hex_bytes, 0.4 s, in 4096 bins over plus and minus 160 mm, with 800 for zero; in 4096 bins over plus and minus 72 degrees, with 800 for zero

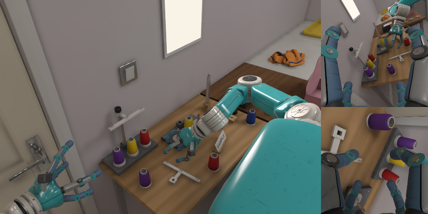R 10 698 697, -67 73 9, -41 -47 78, 70, tips 0 -42 123, 41 0 123, 0 42 123, -41 0 123. L -234 496 442, 57 11 82, 79 -33 -51, 126, tips 0 73 123, 73 0 123, 0 -73 123, -73 0 123. Base. Camera 821, -3 58 82, 100 5 0

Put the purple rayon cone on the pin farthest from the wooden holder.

A296A19E083A8C1728727800800800800800800800800800800800800800800800800800800000800800800800800800800800800800800800800800800
